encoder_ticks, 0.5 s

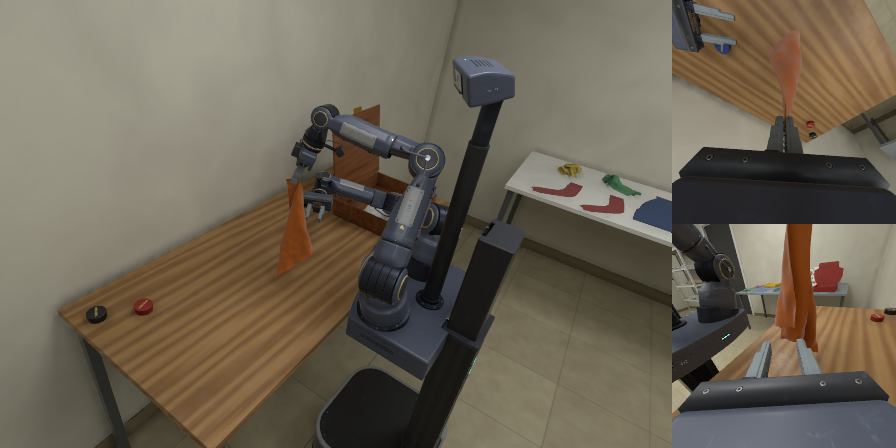R joints 40 99 93 72 -37 90 -78, 479 -41 190, -46 87 -17, 88 47 -1, 36. L joints -84 56 -103 84 -151 -82 -158, 456 112 412, 28 20 -94, -57 82 0, 2. Torso joints 592. Base. Camera -251 997 1006, 43 -71 -55, -81 -57 11
2508,3172,3109,2871,1630,3069,1156,36,1094,2688,879,3001,328,1119,254,2,592,0,0,2048

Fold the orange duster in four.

2444,3197,3127,2794,1649,3126,1130,36,1070,2648,892,3026,318,1152,168,0,592,0,0,2048
